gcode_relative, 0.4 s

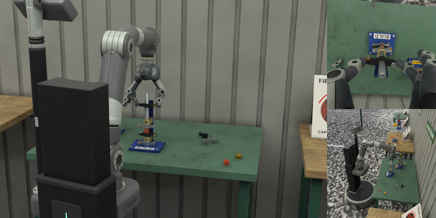R 567 86 214, -1 0 -100, -22 97 1, 74, tips 0 -51 176, 30 95 176, 0 46 178, -30 95 177. Base. Camera -1255 -839 757, 87 41 -27, 42 -91 1

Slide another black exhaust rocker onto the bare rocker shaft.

G91 G1 X0.1 Y0.0 Z-44.8 A0.0 B0.0 C0.0 S59.2
